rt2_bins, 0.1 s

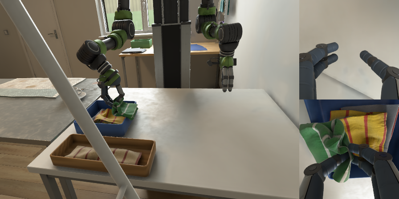R 517 -203 100, 0 0 -100, 0 -100 0, 0, tips 0 -8 143, 12 6 145, -12 5 145. L 381 282 118, 43 1 -90, -90 0 -43, 39, tips 0 29 145, 12 -27 147, -12 -28 147. Base. Camera 1213 123 451, -88 -21 -42, -20 98 -7

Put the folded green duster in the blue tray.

0 128 121 125 128 128 128 255 128 128 128 128 128 128 128 128 128 128 128 128 128 128 128 175 128 128 128 128 128 128 128 128 128 128 128 128
